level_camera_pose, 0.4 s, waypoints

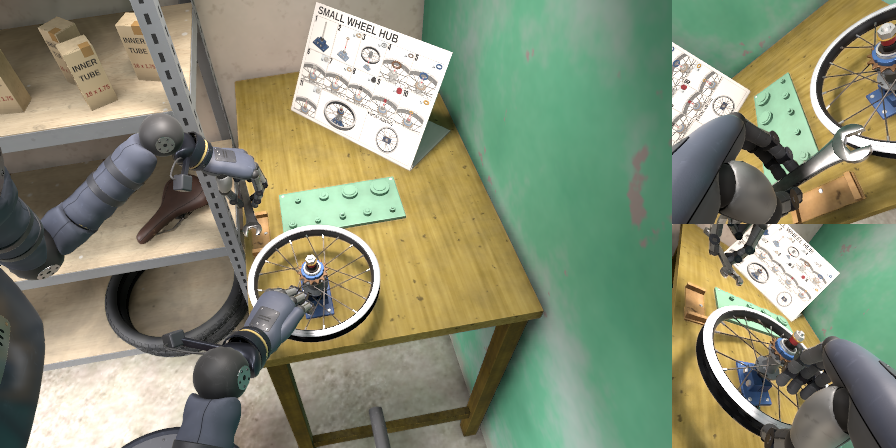R -143 786 432, 13 94 32, 36 -34 87, 40, tips 15 20 124, 21 75 125, 4 74 126, -12 75 122, -27 77 109. L -228 761 690, 1 100 1, -96 1 -27, 13, tips 15 -32 124, 23 -60 126, 6 -60 125, -10 -43 56, -22 -42 51. Base. Camera 897, -5 77 63, 100 6 0
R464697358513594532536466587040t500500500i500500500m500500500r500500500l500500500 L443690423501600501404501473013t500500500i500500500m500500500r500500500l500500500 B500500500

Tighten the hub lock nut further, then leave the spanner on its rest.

Rt500499500r500499500 L450689413500600502427502432000t501489497i499505498m500504498l501501501
